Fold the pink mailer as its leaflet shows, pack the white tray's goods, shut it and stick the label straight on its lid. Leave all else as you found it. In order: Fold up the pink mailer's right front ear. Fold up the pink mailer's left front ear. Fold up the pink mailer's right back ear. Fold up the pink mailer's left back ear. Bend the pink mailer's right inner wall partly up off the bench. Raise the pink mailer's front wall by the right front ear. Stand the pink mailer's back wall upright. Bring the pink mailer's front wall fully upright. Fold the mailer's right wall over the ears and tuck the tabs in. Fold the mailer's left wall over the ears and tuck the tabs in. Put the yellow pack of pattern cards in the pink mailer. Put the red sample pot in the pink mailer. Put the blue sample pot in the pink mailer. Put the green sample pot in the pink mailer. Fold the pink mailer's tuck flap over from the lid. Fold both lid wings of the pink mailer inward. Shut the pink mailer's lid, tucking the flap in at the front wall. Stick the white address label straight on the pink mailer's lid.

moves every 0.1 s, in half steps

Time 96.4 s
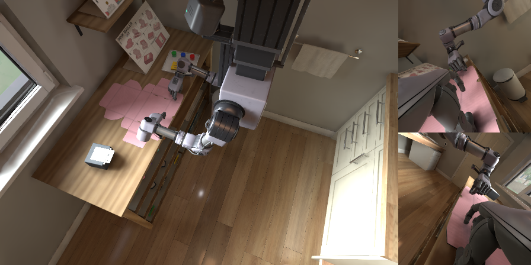C562 R458821490492599488455486412032t515513609i524577610m505543575r489540566l473538560e542779483 L436818438508594534473535410029t517484609i524423609m505456574r489460566l473462560e499778379

R496476485488500506500 Lt496503500
R495472487488500507500t500504499
R494470484486500506500t501505498
R493468481483500507500t501506498
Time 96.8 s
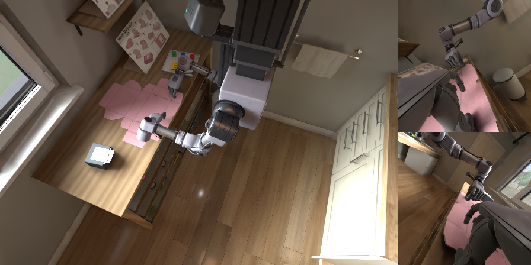C562 R457815488488597481455477413034t515511610i524577610m505543575r489540566l473538560e544779486 L436818438508594534473535410031t516485608i524423609m505456574r489460566l473462560e499778379

R492468476480500508500t501507497 Lt497502501
R491470469480500510500t500507497
R487474463479500512500t500507497
R486484455480500510500t500506498
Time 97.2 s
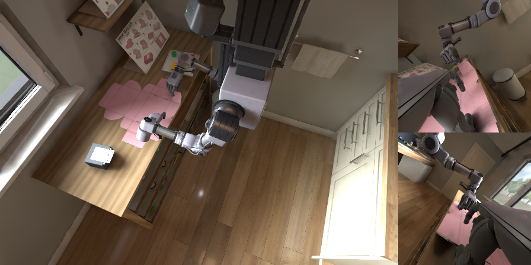C562 R455806484481593469458463417027t517518607i524577610m505543575r489540566l473538560e546778490 L436818438508594534472535410031t515485608i524423609m505456574r489460566l473462560e499778379

R484496446480500508500 Lt497501501
R481506438480500508500
R481516438480502508500t498495502
R482524445480502508500t498492503
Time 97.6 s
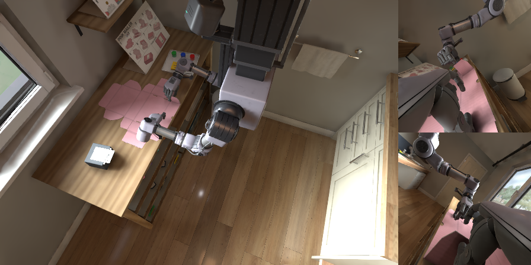C562 R451806471476587457460451423026t516519607i524577610m505543575r489540566l473538560e544780483 L436818437508594534473535410029t514484608i524423609m505456574r489460566l473462560e499778379

R483522456482500509500t499495502 Lt498503501
R490534471t499496502 L505518503
R497546488499500502500t500497501 L505516503t499503501
R502544501505500498500 L504506500
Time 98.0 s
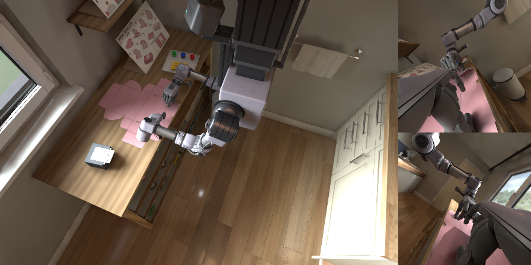C562 R448814466473584453461446425030t515515608i524577610m505543575r489540566l473538560e542780478 L436818437508594534472535410030t514484608i524423609m505456574r489460566l473462560e499778379

R504536506506500496500 L501494494505502498500
R502522505 L493486477500502500500
R502518501501500498500 L484482459493500501500t501501500
L477488442484500506500t502499499
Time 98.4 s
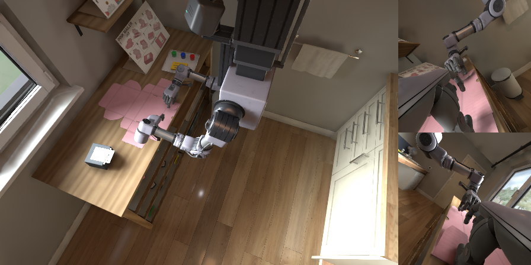C562 R448816467475586456460449424027t516518608i524577610m505543575r489540566l473538560e541780478 L435816433508594532472533410032t514487609i524423609m505456574r489460566l473462560e498778376

R504516497t499494501 L471500431477500507500t502498499
R504516497497500501500 L469508425477500507500
Rt498493501 L473512432480500506500
Rt498492500 L481512451487500505500
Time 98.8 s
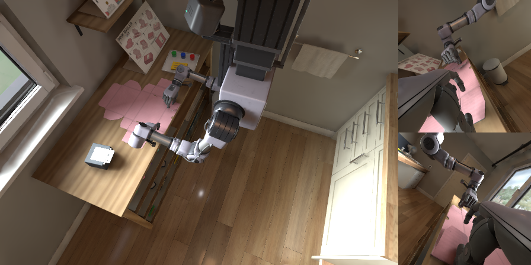C562 R448816467475587457460450423027t516518609i524577610m505543575r489540566l473538560e541780477 L428817417503599516471517406030t516485608i524423609m505456574r489460566l473462560e494778369

L490510471
Rt498492500 L495506487
Rt498491500
Rt498491499
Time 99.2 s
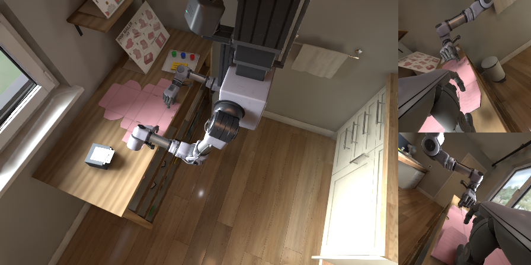C562 R448816467475587457459451423028t516517609i524577610m505543575r489540566l473538560e541780477 L426818413502599514470514406030t516485608i524423609m505456574r489460566l473462560e492778366

hold
Rt498491499
hold
Rt498490498 L504502502
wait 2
Rt498490498
hold
Rt498489497
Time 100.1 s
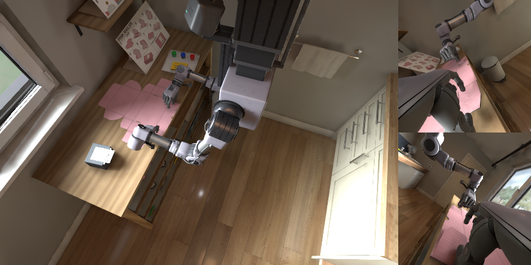C562 R448816467475587457459450423029t516517609i524577610m505543575r489540566l473538560e541780477 L426818413502599514470514406030t516485608i524423609m505456574r489460566l473462560e493778367

L500504500
L499510502
R505518503 L499514506500502500500
Rt498489496 L504514515
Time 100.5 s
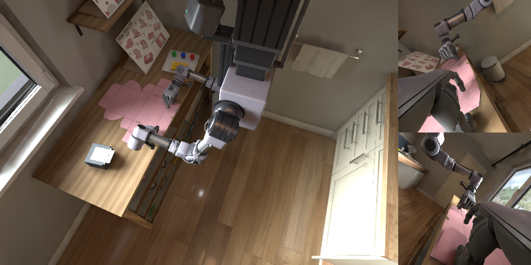C562 R448816467475587457459450423029t516516609i524577610m505543575r489540566l473538560e541780477 L426820414502599514470514406030t516485608i524423609m505456574r489460566l473462560e492778367

Rt498490496 L507510521
L511504523
Rt498491496 L513500519501500498500
Rt498492496 L513494519506500496500
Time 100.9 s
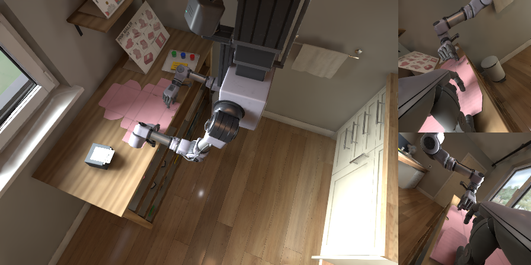C562 R448816467475587457459451423031t515514609i524577610m505543575r489540566l473538560e541780477 L427820417502599514470514406033t515488609i524423609m505456574r489460566l473462560e493777371

L511486519511500496500
R504520495 L508478515512500497500t500496498
L510472516513500495500t500494498
L511470519516500494500t500493497
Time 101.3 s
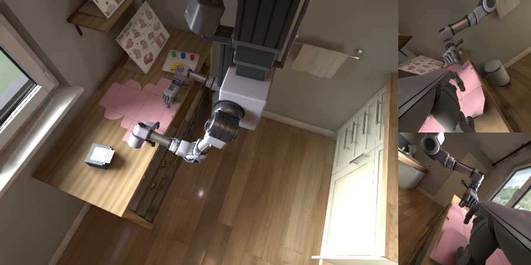C562 R448816468475587458460451423031t515514608i524577610m505543575r489540566l473538560e541780477 L428816418504598520470520407035t515490610i524423609m505456574r489460566l473462560e493778369

Rt500493497 L513470524519502493500t500492496
L516472527521502493500t500491496
L518474535524500492500t500490496
Rt500494497 L521482539523500489500
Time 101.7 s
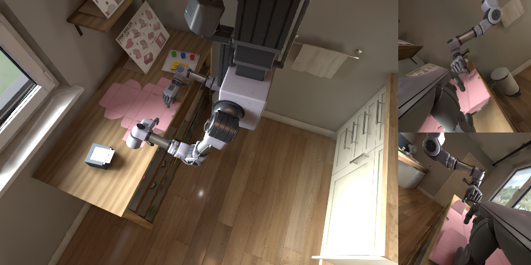C562 R448816468475587458460451423032t515513609i524577610m505543575r489540566l473538560e541780478 L429807422508594533471534411029t516483607i524423609m505456574r489460566l473462560e492778365

L526492548522500491500
L530502557519500493500
Rt499494498 L533512556519500493500
L531518555520500492500t498509504
